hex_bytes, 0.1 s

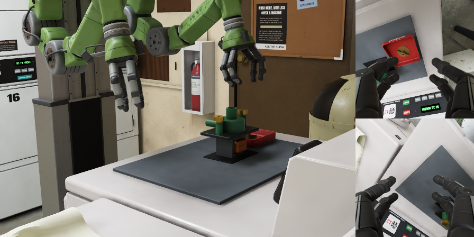R -110 199 1061, 18 95 -25, 1 25 97, 68, tips 18 -42 147, 18 42 147, -18 42 146, -18 -42 147. L 198 199 1402, 20 96 -20, 87 -8 49, 60, tips 18 38 146, 18 -38 147, -18 -39 146, -18 38 147. Base. Camera 378, 0 22 98, 100 2 0

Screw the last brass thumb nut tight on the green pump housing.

80080080080080080075180080080080080080080080080080080080080A80080380080080084C800800800800800800800800800800800800800800800
